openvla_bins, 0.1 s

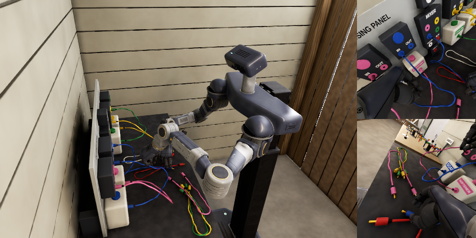R -51 267 1464, 8 89 46, -17 46 -87, 23, tips 15 28 124, 24 66 125, 7 66 125, -10 40 66, -21 40 59. L -124 204 1197, 15 73 67, 99 -13 -8, 0, tips 15 -42 124, 24 -50 125, 6 -51 125, -10 -42 61, -21 -40 55. Base. Camera 1014, 2 -86 -51

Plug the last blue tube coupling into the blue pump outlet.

132 132 129 127 132 126 60 128 128 128 128 128 128 128 128 128 128 128 128 128 128 128 128 128 128 128 128 128 2 128 128 128 128 128 128 128 128 128 128 128 128 128 128 128 128 128 128
